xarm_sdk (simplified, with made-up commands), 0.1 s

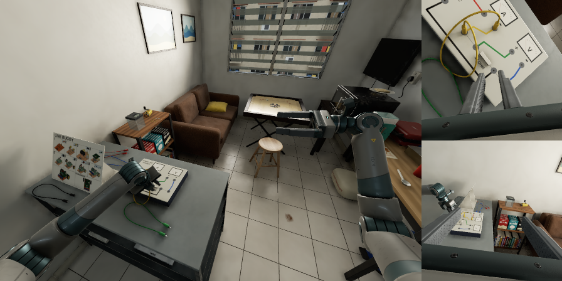R 647 -343 473, 46 88 -16, 89 -46 2, 128. L 665 226 120, 46 -3 -89, 54 -79 30, 28. Base. Camera 143 -10 768, 81 -8 -59, -10 -99 0
right.set_servo_cartesian([647.0, -342.7, 472.6, 173.7, -80.7, 68.9])
right.set_gripper_position(850)
left.set_servo_cartesian([664.7, 226.5, 120.0, 161.2, -20.5, 41.0])
left.set_gripper_position(186)
base.move(0.0, 0.0, 0.0)

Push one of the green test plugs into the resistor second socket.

right.set_servo_cartesian([647.0, -342.6, 472.6, 173.2, -80.7, 69.4])
left.set_servo_cartesian([633.3, 219.6, 121.6, 161.2, -9.1, 43.5])
